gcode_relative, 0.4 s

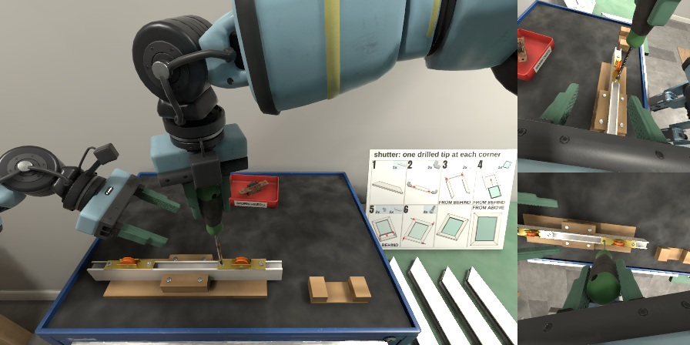R 372 74 219, 0 0 -100, 34 -94 0, 34. L 405 172 140, 0 -82 -57, -100 1 -2, 70. Base. Head 0 38. Camera 121 0 479, 79 0 -61, 0 -100 0

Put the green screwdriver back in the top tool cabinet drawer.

T1 G91 G1 X0.1 Y-0.6 Z-0.7 A-0.1 B0.1 C-8.1 S1.4
